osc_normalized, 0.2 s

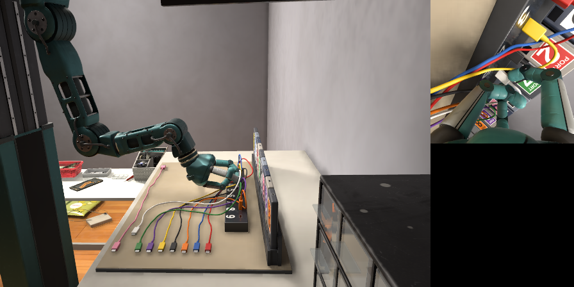R 605 30 56, 90 15 -40, 39 12 91, 26, tips 0 30 107, 17 10 137, -14 8 137. Base. Camera 759 -858 436, -23 93 -27, 97 24 -3

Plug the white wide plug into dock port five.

[0.002, 0.002, -0.014, 0.005, 0.022, 0.005, 0.85, 0.000, 0.000, 0.000, 0.000, 0.000, 0.000, 0.000, 0.000, 0.000, 0.000, 0.000, 0.000]
